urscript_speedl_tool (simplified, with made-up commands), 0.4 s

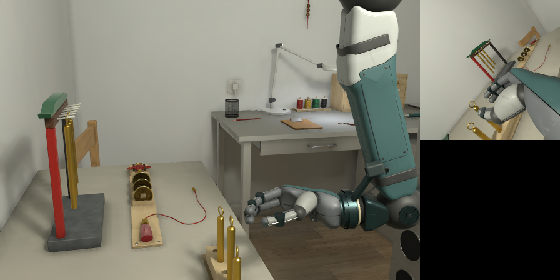R 80 284 612, -80 9 -59, -59 0 81, 22, tips 15 28 124, 21 65 125, 4 65 126. Base. Camera 1217, 0 25 97, 100 0 0

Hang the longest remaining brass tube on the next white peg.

speedl(in_tool([-0.017, 0.007, 0.026, 0.01, 0.00, 0.00]), a=5)
rq_move(197)
set_thumb([0.000, 0.000, 0.000])
set_index([0.000, 0.000, 0.000])
set_middle([0.000, 0.000, 0.000])
set_base([-0.001, 0.000, 0.000])
